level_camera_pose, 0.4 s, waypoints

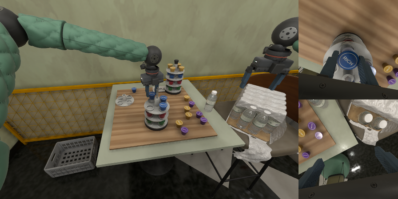R 477 265 459, 0 100 0, 99 0 -14, 110. L 14 370 559, 0 100 0, 93 0 37, 41. Base. Camera 566, 0 59 81, 100 0 0
R619566365500600500599500486110 L503592390500600500593500537041 B500500500

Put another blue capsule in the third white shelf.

L503594390500600500593500537038
